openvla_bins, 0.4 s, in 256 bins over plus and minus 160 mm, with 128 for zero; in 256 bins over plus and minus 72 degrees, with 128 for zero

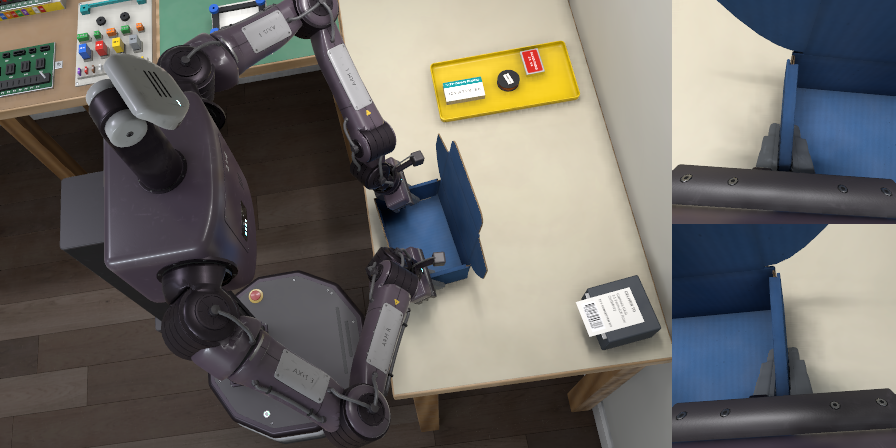R 225 128 1594, 60 19 78, 24 88 -40, 10. L 179 -65 1680, 52 24 82, 24 88 -41, 9. Base. Camera 1561, -14 -38 -91

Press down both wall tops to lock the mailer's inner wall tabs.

129 130 134 128 128 128 18 128 128 128 128 128 128 18 128 128 128
